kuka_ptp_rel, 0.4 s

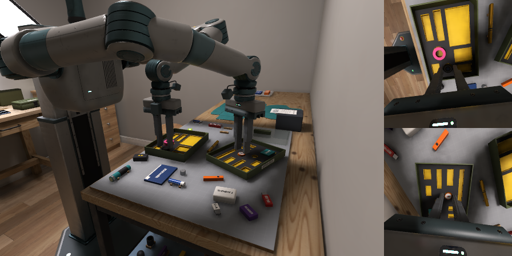R joints 98 1 -113 67 -74 72 2, 687 49 870, 0 0 -100, -86 51 0, 27. L joints 101 11 -110 122 -91 69 20, 421 -18 868, 0 0 -100, 100 0 0, 33. Torso joints 665. Base. Camera 838 -605 1180, -43 84 -34, 89 45 -4

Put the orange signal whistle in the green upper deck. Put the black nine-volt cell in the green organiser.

R: PTP_REL {A1 2.76, A2 5.73, A3 -0.97, A4 7.85, A5 0.02, A6 -1.02, A7 10.97}
R: GRIP(22.5)
L: PTP_REL {A1 1.50, A2 -3.18, A3 1.54, A4 -0.47, A5 2.42, A6 0.49, A7 9.55}
L: GRIP(57.6)
